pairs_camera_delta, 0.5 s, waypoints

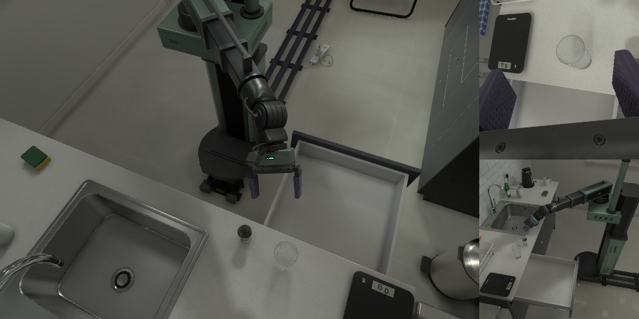R 88 79 709, 10 99 11, -94 5 35, 94. Camera 1872, -7 -51 -86

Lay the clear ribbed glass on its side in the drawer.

position x=+34 y=+12 z=-25 rotation rx=-6.9 ry=-18.1 rz=-1.1
